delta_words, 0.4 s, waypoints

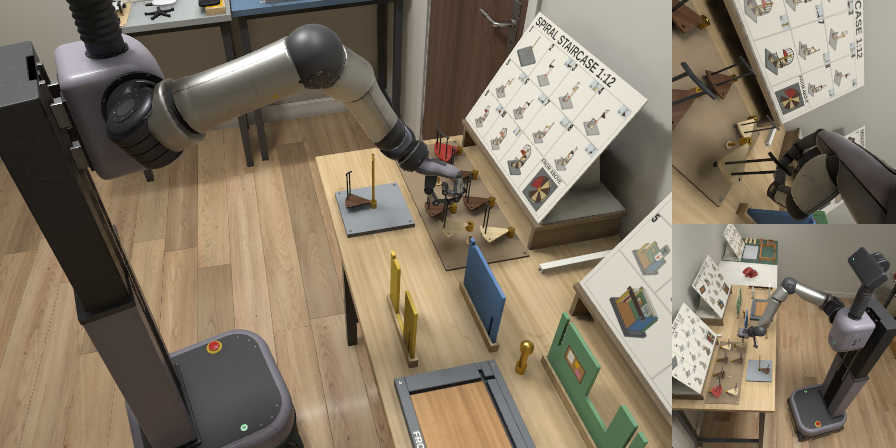R 191 730 851, 17 90 -40, 99 -16 5, 0, tips 15 31 90, 17 43 91, 5 37 53, -8 35 47. Base. Camera 856, -3 67 74, 100 5 0

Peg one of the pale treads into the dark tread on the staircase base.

R left 20 up 96 away 11 ccw 3t501504498i500496498m500500500r500500501 B500500500
